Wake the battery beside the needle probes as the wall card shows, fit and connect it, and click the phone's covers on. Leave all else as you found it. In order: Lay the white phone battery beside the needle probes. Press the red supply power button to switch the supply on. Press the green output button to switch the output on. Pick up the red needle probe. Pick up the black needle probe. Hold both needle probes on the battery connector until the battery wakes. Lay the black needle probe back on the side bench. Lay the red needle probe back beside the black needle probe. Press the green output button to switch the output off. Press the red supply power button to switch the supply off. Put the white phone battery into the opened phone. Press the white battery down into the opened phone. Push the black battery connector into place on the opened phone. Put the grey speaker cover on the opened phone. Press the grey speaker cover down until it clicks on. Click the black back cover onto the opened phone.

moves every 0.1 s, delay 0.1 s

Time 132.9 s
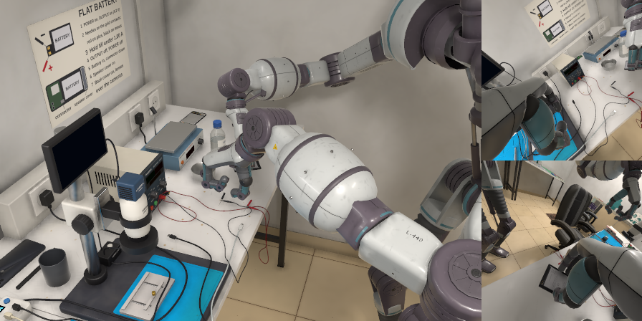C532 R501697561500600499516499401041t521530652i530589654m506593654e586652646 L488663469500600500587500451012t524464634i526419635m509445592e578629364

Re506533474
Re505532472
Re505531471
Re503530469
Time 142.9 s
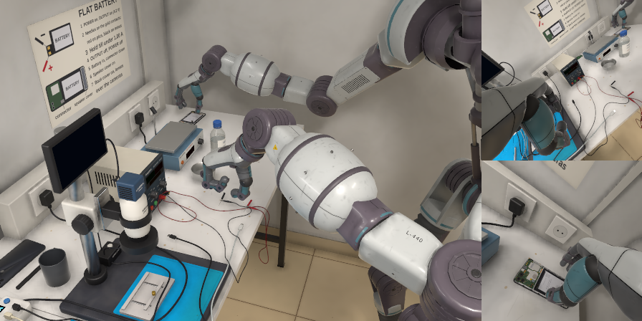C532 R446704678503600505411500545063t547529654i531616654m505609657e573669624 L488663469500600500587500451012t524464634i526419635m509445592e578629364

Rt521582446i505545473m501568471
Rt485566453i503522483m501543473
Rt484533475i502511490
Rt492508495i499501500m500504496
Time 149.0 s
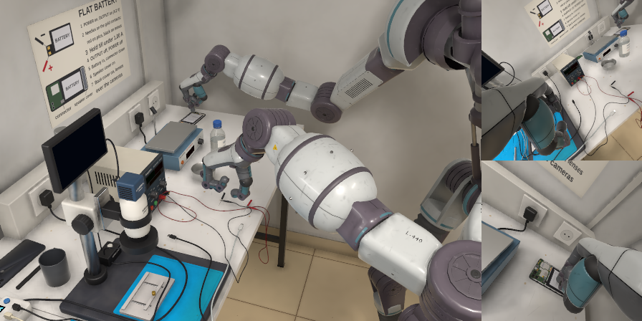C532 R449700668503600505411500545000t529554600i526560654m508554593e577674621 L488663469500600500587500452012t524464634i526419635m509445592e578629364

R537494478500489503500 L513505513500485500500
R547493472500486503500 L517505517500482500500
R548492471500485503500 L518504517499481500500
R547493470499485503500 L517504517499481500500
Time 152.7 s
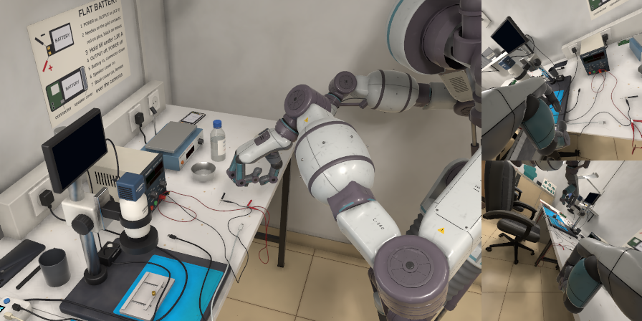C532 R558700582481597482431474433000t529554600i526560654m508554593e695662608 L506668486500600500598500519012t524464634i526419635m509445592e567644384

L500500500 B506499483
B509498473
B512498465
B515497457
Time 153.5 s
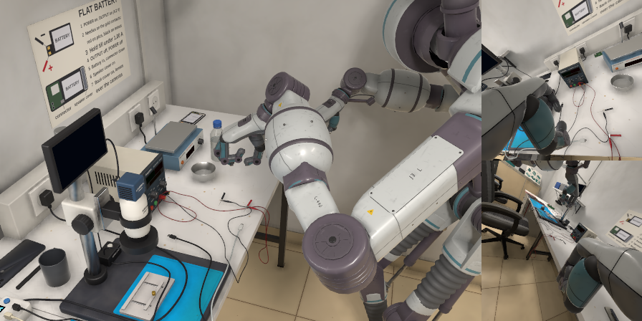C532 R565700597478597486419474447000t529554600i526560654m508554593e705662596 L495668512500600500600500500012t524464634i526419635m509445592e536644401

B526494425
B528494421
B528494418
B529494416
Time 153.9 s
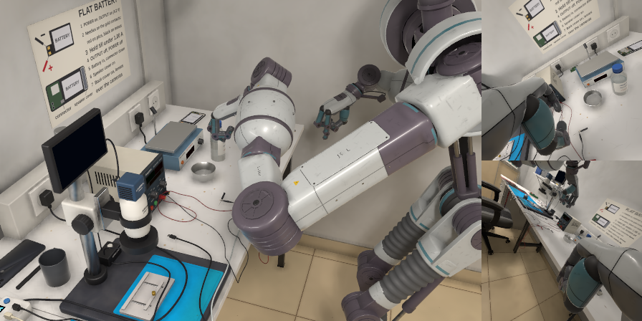C532 R576700612476597491410474466000t529554600i526560654m508554593e712661581 L489668545500600500598500478012t524464634i526419635m509445592e505644427

B529494416
B529493416
B528493417
B528494419
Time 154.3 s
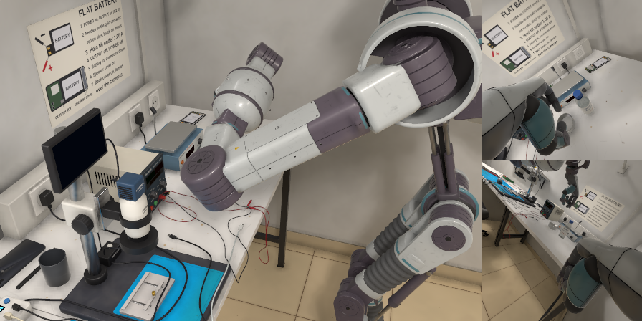C532 R592700626474597497404474489000t529554600i526560654m508554593e716661562 L491668582500600500589500455012t524464634i526419635m509445592e478644464

B527494422
B525494426
B523495432
B521496438
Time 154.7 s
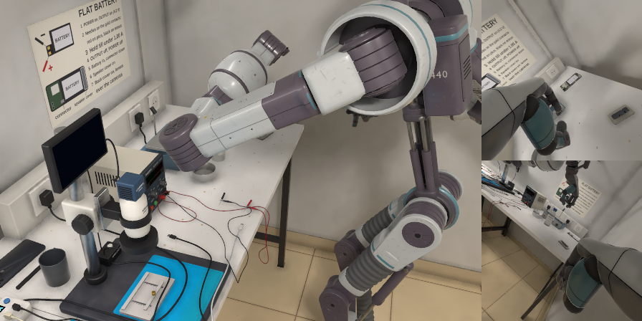C532 R609700635474597503404474511000t529554600i526560654m508554593e716661545 L501668615500600500577500436012t524464634i526419635m509445592e462644503

B519496445
B517497452
B514498460
B511498468
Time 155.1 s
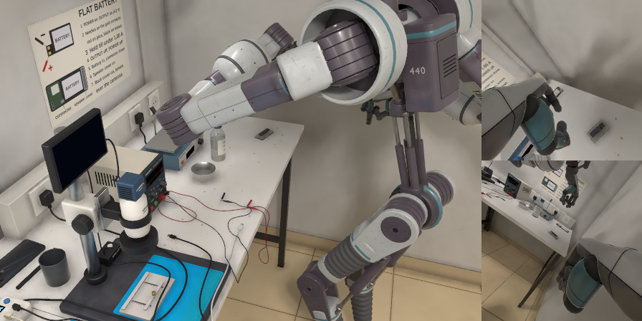C532 R623700639475597508407474527000t529554600i526560654m508554593e713661532 L513668637500600500565500424012t524464634i526419635m509445592e456644534

B508498477
B505499487
hold
hold
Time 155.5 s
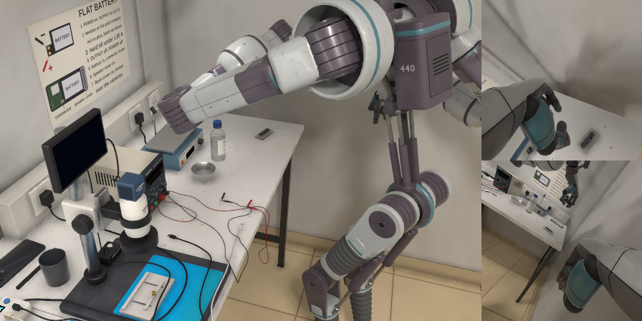C532 R629700640476597509409474534000t529554600i526560654m508554593e711661527 L520668646500600500559500419012t524464634i526419635m509445592e454644547

L501518498500496500500
L502537498500492500500
L503548498500491500500e512524493
L501545499500491500500e512520493
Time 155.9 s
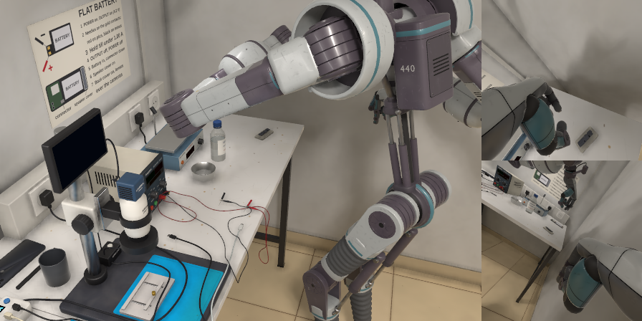C532 R629700640476597509409474534000t529554600i526560654m508554593e711661527 L520675646500600500564500423012t524464634i526419635m509445592e457649546

L501545498500490500500e513521493
L502545498501490500500e515521493
L503546498501490500500e515522494
L502541498500491501500e514519495
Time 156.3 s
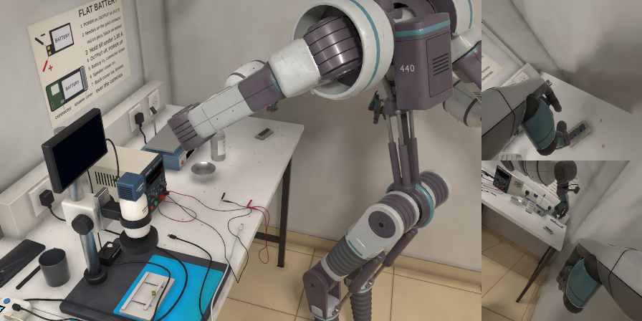C532 R629700640476597509409474534000t529554600i526560654m508554593e711661527 L521694645501600500574499433012t524464634i526419635m509445592e462657543

L501526499500495501500
L500509500
hold
hold
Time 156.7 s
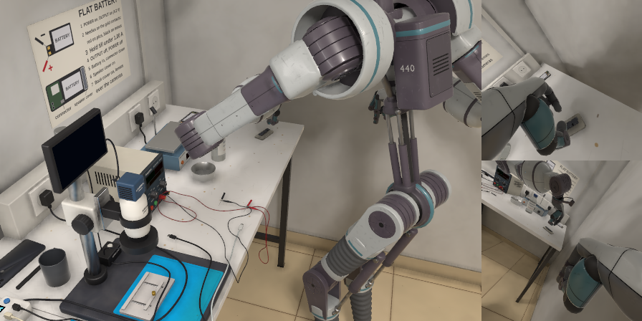C532 R629700640476597509409474534000t529554600i526560654m508554593e711661527 L521706645500600500579500439012t524464634i526419635m509445592e466663542

hold
hold
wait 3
L500500501
hold
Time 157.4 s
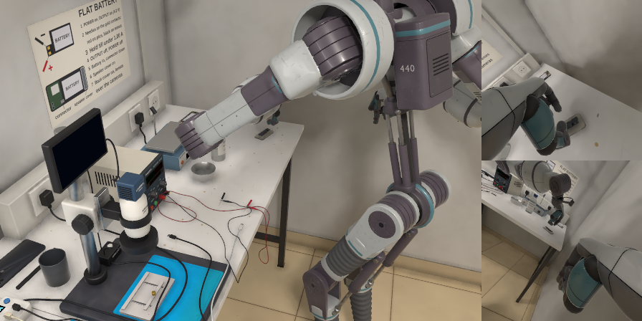C532 R629700640476597509409474534000t529554600i526560654m508554593e711661527 L521706645500600500579500439012t524464634i526419635m509445592e466663541

hold
hold
L499512497500499500500
L498522495
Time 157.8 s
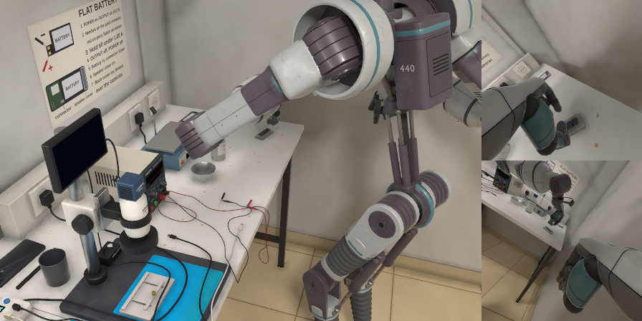C532 R629700640476597509409474534000t529554600i526560654m508554593e711661527 L521706645500600500579500439012t524464634i526419635m509445592e466663542

L499523495
L499515498e501503495
L500512499e500501498
L500510500
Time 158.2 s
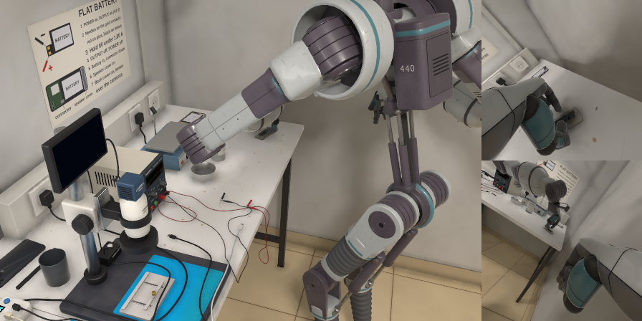C532 R629700640476597509409474534000t529554600i526560654m508554593e711661527 L521715643500600500580500440012t524464634i526419635m509445592e467665538

L500509500
L500508500
hold
hold
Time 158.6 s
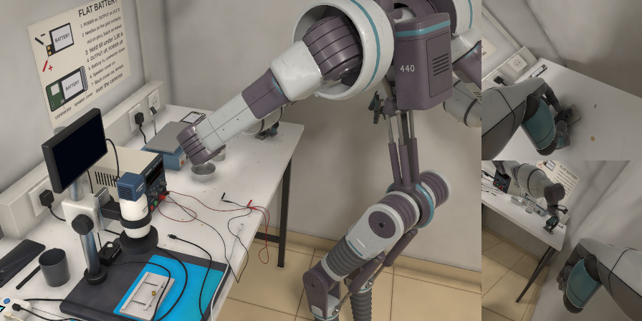C532 R629700640476597509409474534000t529554600i526560654m508554593e711661527 L521717644500600500580500440012t524464633i526419635m509445592e468666538

hold
Lt500501500
hold
hold
Li499499501
hold
Li499499502
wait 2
L501501499499499499500
L501499499
L501498499
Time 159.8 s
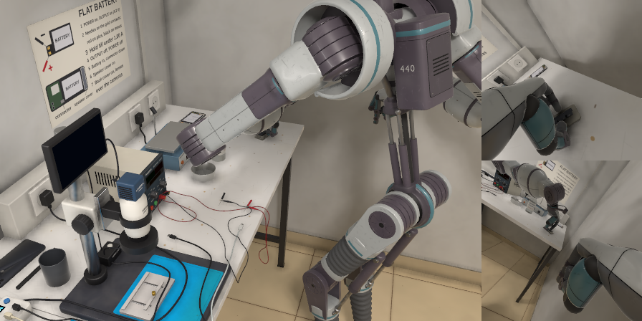C532 R629700640476597509409474534000t529554600i526560654m508554593e711661527 L521717644500600501580500440013t524465633i526419635m509445592e468666538

L501497499
L501497500
Li500500499
Li500501499
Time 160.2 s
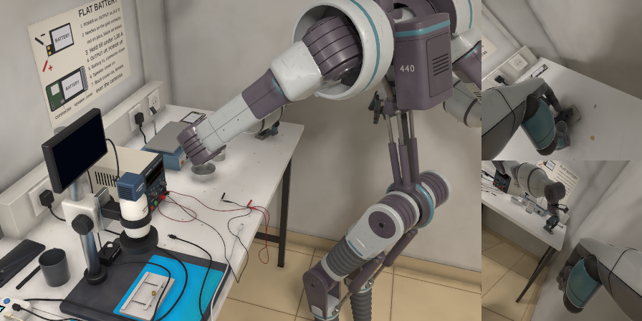C532 R629700640476597509409474534000t529554600i526560654m508554593e711661527 L521716643500600500580500440013t524465633i526418636m509445592e468666538

hold
Lt500499500
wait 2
Lt500497500i500504500
Lt500496500i501505500
Li501505500
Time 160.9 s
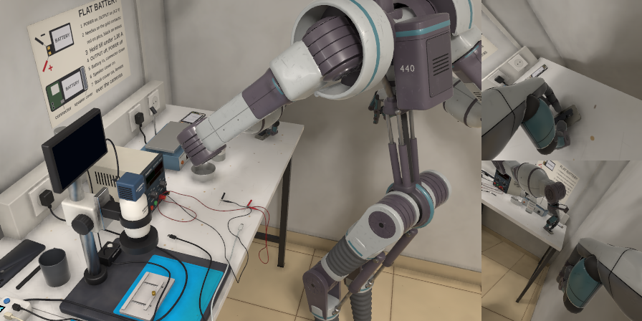C532 R629700640476597509409474534000t529554600i526560654m508554593e711661527 L521716643500600500580500440010t524463633i526421636m509445592e468666538

Lt500498500i501505500
Lt500498500i500505500
Lt500497500i500505500
Lt500496500i501505500
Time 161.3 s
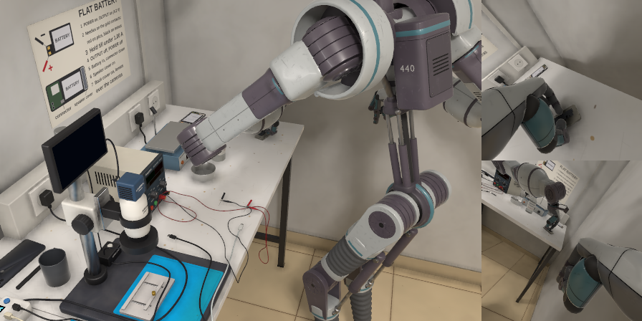C532 R629700640476597509409474534000t529554600i526560654m508554593e711661527 L521716643500600500580500440003t524460633i527428636m509445592e468666538

Lt500501500i500502500
Lt500499498i500502498
Lt501497498i501503497m500500496
hold
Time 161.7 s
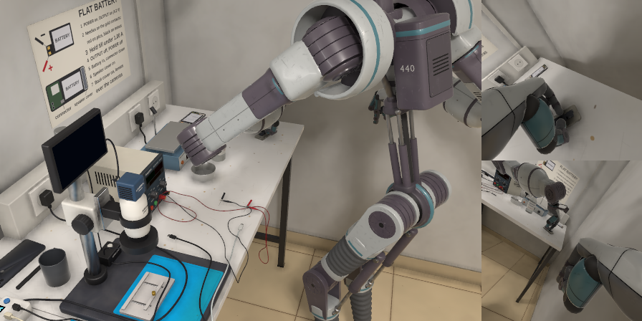C532 R629700640476597509409474534000t529554600i526560654m508554593e711661527 L521716643501600500580499440002t524459633i527430635m509445592e468666538

Lt500496499i500503499m500500496
Lm500500496
Lm500500496
L500497500t501497499m500500496
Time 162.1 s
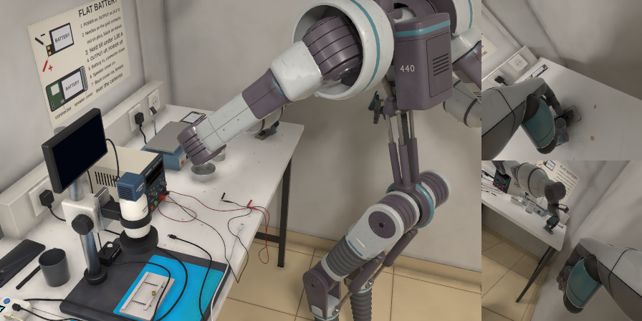C532 R629700640476597509409474534000t529554600i526560654m508554593e711661527 L521716643500600500580499440000t524458633i527430635m509445586e468666538

L500492500
L500486500t501496499i501504499m500500497
L500481500e495492505
L500483500
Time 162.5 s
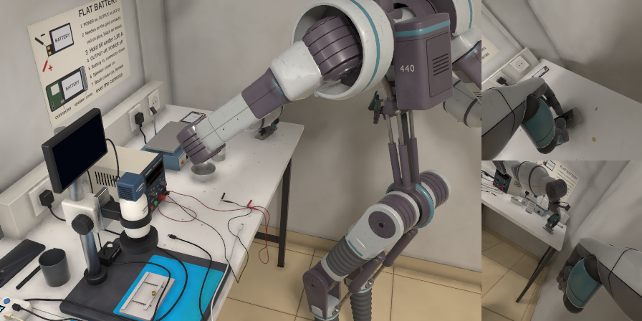C532 R629700640476597509409474534000t529554600i526560654m508554593e711661527 L521712643501600500580500440000t524458633i527430636m509445582e467666538

hold
hold
hold
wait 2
L488495508500507500500
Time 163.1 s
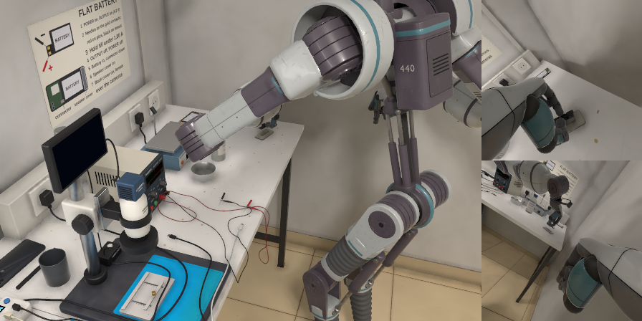C532 R629700640476597509409474534000t529554600i526560654m508554593e711661527 L521709643500600500580499440000t524458633i528431636m509445581e466664540

L475492517500513500500
L465493522500517500500e475475492
L463498523500518499500e475474490
L462499524501519499500e478475489
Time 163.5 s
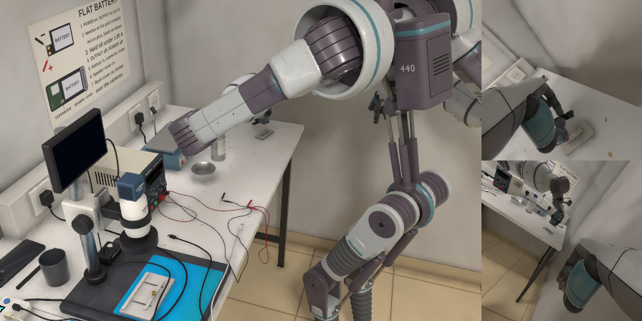C532 R629700640476597509409474534000t529554600i526560654m508554593e711661527 L513707649500600499570500429000t524458633i528431636m509445581e460658538

L462499524501519499500e481477490
L462500523501518499500e482478492
L463500523501518499500e484479495
L462500524501519499500e486479497
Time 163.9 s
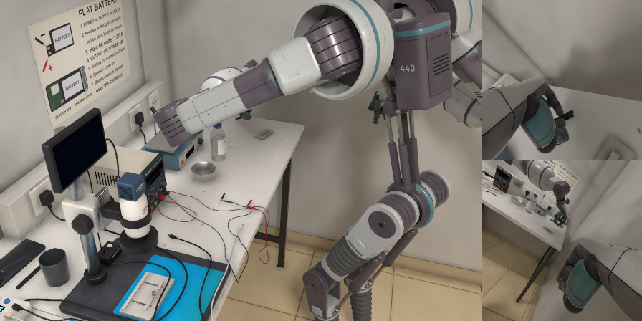C532 R629700640476597509409474534000t529554600i526560654m508554593e711661527 L498707659500600498548499413000t524458633i528431636m509445581e452648536

L462499524501519499500e488479500
L461499524502518500500e490479503
L462499524502518500500
L462499524501519499500
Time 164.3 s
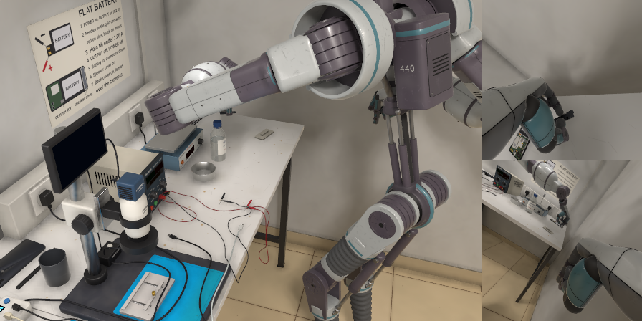C532 R629700640476597509409474534000t529554600i526560654m508554593e711661527 L483707670500600499523499403000t524458633i528431636m509445581e447639537

L462499524501519499500
L461499524501518499500
L461499524501518500500
L461500524501518500500
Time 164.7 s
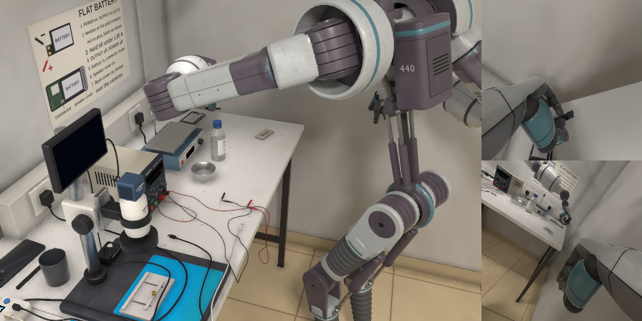C532 R629700640476597509409474534000t529554600i526560654m508554593e711661527 L467707680500600499496499400000t524458633i528431636m509445581e446631543

L464502523501517500500
L472511518501515500500
L482520511501513500500
L491523505500508501500
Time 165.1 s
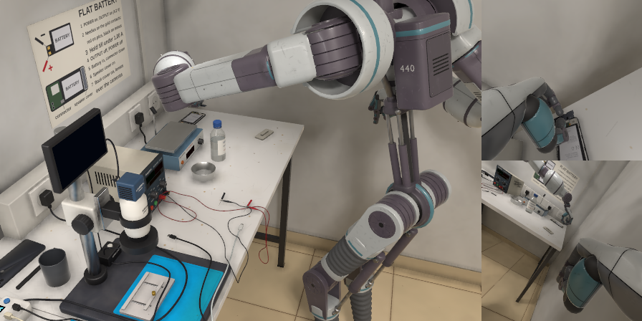C532 R629700640476597509409474534000t529554600i526560654m508554593e711661527 L453708690501600500471500404000t524458633i528431636m509445581e451631555

L496517502e507505508
L500509500e502501502
L500504499e500500499
hold
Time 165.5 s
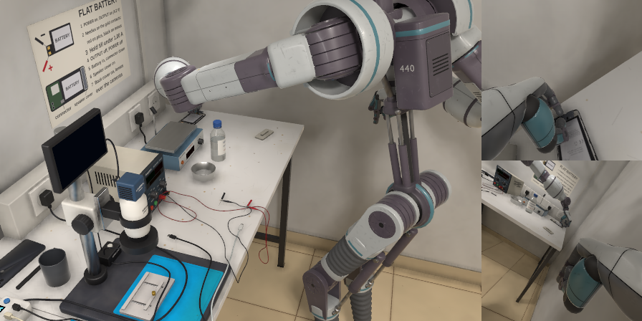C532 R629700640476597509409474534000t529554600i526560654m508554593e711661527 L451716691500600500464500407000t524458633i528431636m509445581e456634560

hold
hold
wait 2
L502502501
L504504502500499500500
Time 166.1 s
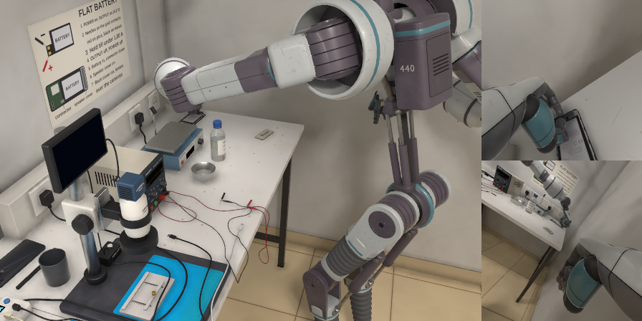C532 R629700640476597509409474534000t529554600i526560654m508554593e711661527 L451716691500600500464500407000t524458633i528431636m509445581e455634560

L505505502
L504505502500499500500
L503503501500499500500
hold
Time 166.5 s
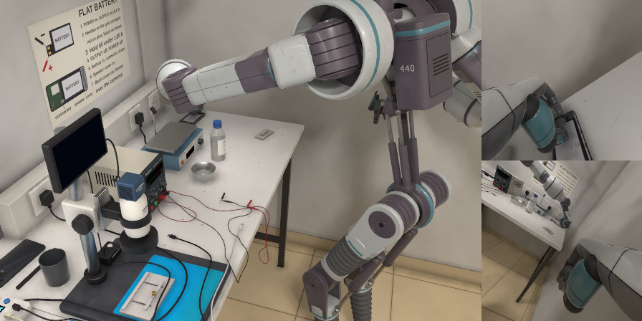C532 R629700640476597509409474534000t529554600i526560654m508554593e711661527 L453718692500600500465500406000t524458633i528431636m509445581e456635560

L500502500
L500503500
L500503500
hold
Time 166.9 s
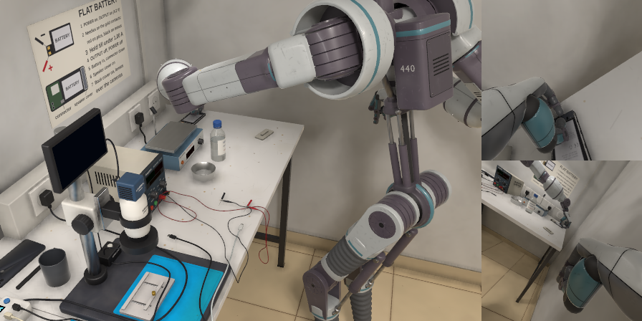C532 R629700640476597509409474534000t529554600i526560654m508554593e711661527 L453718692500600500466500406000t524458633i528431636m509445581e456635560

hold
hold
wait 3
L500501500i500503498
L500500500t501498499i500500499m500500505
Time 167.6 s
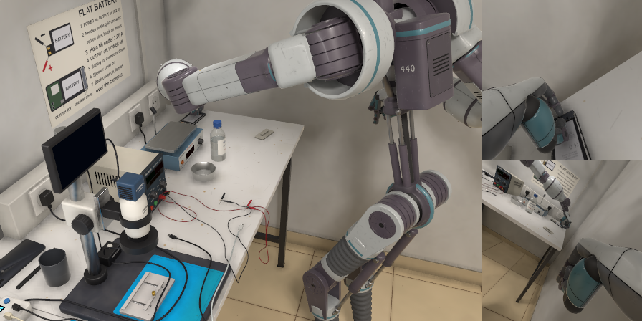C532 R629700640476597509409474534000t529554600i526560654m508554593e711661527 L453718692500600500466500406000t524458633i528431636m509445581e456635561

L500499501t500501500i499495500m500500508
Lt500499500i499496500m500500508
L500498501t500503500i499493500m500500507
L500496500t501501501i500498500m500500503
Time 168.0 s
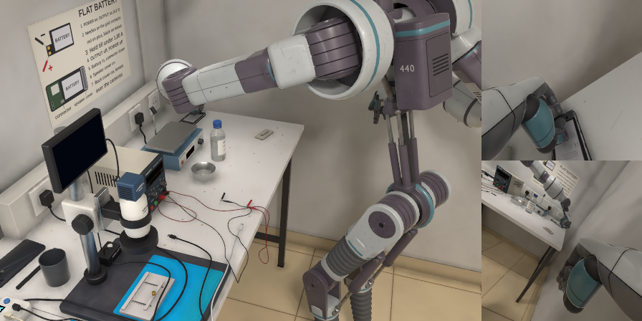C532 R629700640476597509409474534000t529554600i526560654m508554593e711661527 L453718692500600500466500406001t524458633i527427635m509446590e456635561

L500490500t500505500i499496500m500500502
L499485500t500503500i500499500
L499482499t500506500i499496500
L500482499t500506500i499496500
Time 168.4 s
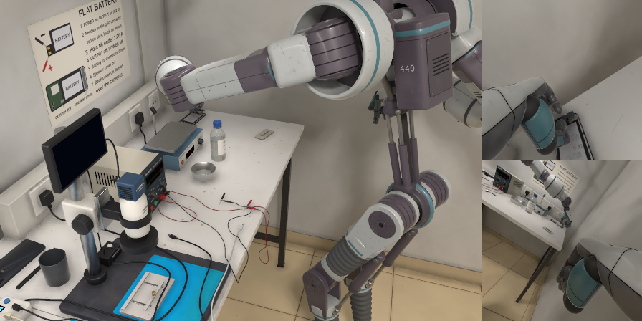C532 R629700640476597509409474534000t529554600i526560654m508554593e711661527 L453713692500600500466500406007t524462633i526423635m509446593e455633560

L500488500t500506500
hold
hold
Lt500499500
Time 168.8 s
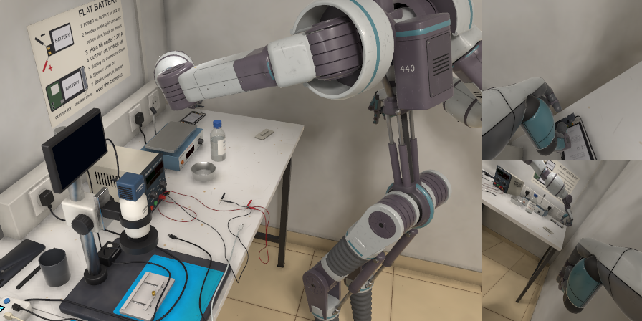C532 R629700640476597509409474534000t529554600i526560654m508554593e711661527 L453709692500600500466500406016t524468633i526419635m509446593e453631559

hold
Lt500498500
Lt501498500
L501502501t501501500i500498500
L502504503499500501500
